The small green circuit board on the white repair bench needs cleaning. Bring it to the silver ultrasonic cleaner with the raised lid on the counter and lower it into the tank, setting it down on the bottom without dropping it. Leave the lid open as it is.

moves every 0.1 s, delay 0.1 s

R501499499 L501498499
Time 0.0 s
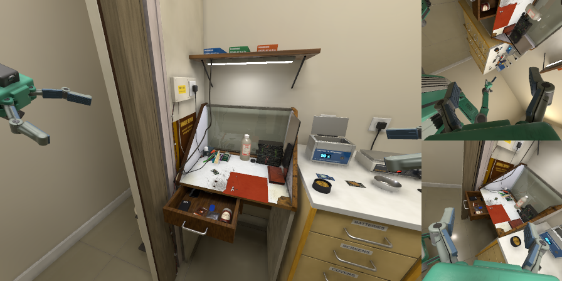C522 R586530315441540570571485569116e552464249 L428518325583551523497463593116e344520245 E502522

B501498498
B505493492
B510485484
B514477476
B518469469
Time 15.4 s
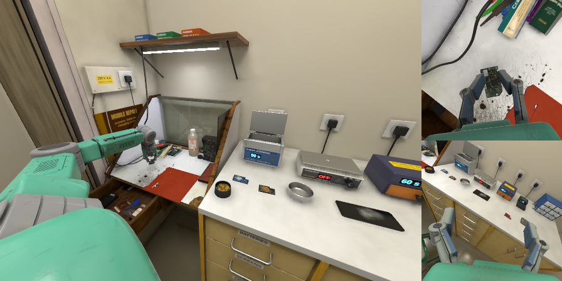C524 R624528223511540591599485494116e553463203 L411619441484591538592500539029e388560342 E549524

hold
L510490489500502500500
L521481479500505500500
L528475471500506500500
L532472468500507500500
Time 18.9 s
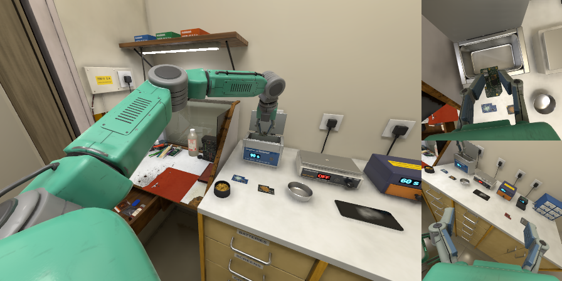C524 R623529223511540591599485494116e551463203 L562560408516592537592500460029e474511356 E549524

L504500513
hold
L499498499501500500500
hold
L500499500
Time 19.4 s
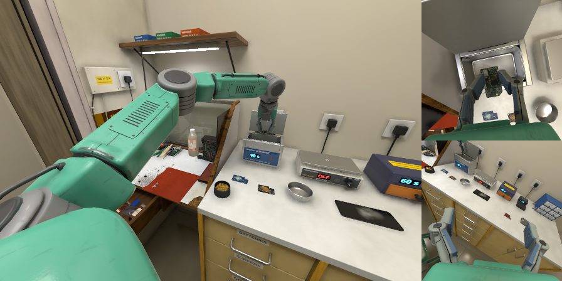C524 R623528223511540591599485494116e551463203 L563561411516591538592500460029e476512356 E549524

L504506509
L508515517501500500500
L508525515
L505531507
L501532501e504519505
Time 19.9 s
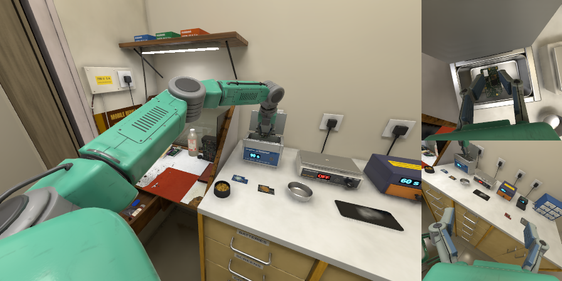C524 R623529223511540591599485494116e551463203 L566571418516591538592501460029e482519356 E549525

L500530498
L499524499
L499517499
L499511498
L499509497
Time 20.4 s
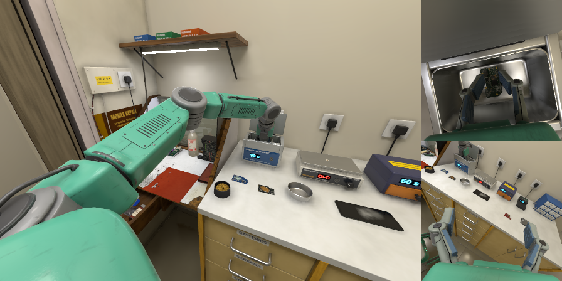C524 R623529223511540591599485494116e551463203 L566584418517591538591500460029e482524358 E549525

L499505498
hold
hold
L500502499500500500517
hold
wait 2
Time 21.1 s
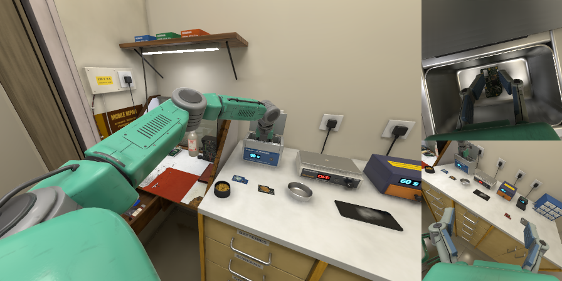C524 R624529223511540591599485494116e552463203 L566585418517591539592500460036e482525358 E549524

hold
hold
L499500499
L499489499
L499475498
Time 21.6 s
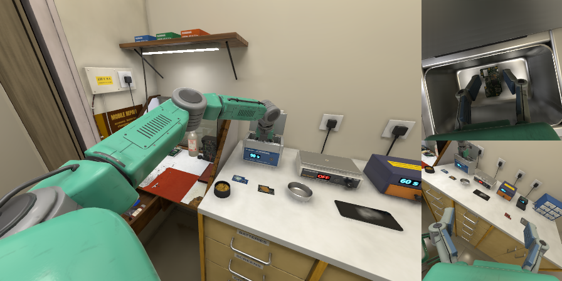C524 R624529223511540591599485494116e551463203 L566584418517591538592500460046e482524358 E549524

L499460496e502488496
L498453493500500500529e501486495
L495453489e497482495
L494454484500500500540e494479495
L492459481500500500540e492480496
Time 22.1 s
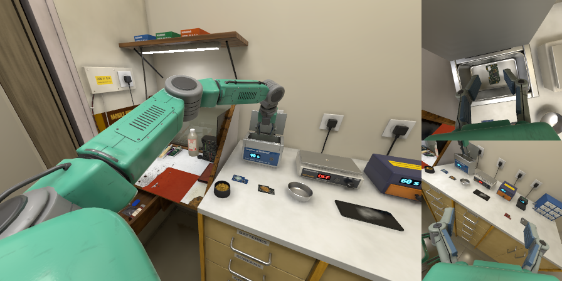C524 R623528223511540591599485494116e551463203 L564562414517591538592500460059e478514356 E549524

L492464481500500500540e493483496
L494473485500500500532e496488497
L496480489
L498489494
L499496497
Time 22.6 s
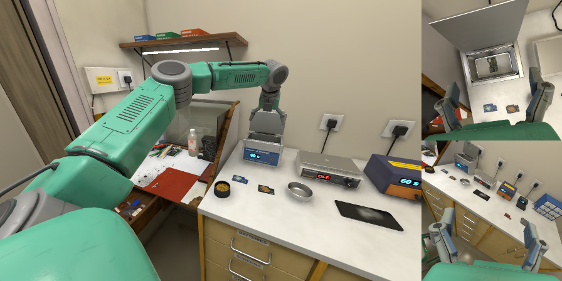C524 R623529223511540591599485494116e551463203 L562549407517591538592500460116e474507354 E549524

hold
hold
hold
hold
hold
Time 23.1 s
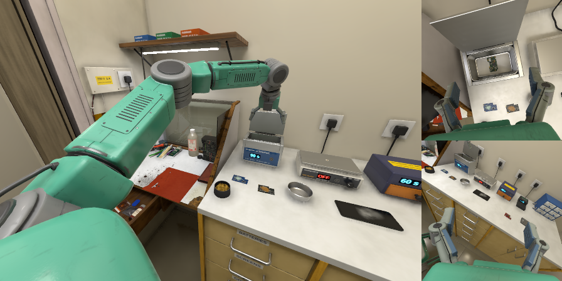C524 R623529223511540591599485494116e551463203 L562549407517591538592500460116e474507354 E549524

hold
hold
hold
hold
hold
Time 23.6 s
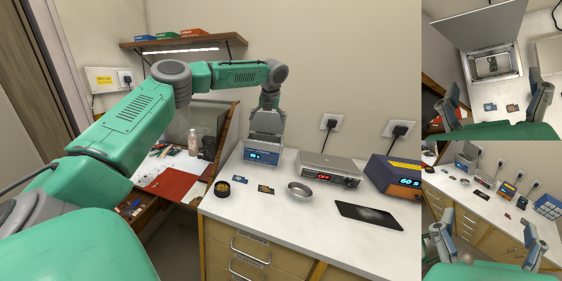C524 R623529223511540591599485494116e551463203 L562549407517591538592500460116e474507354 E549524

done
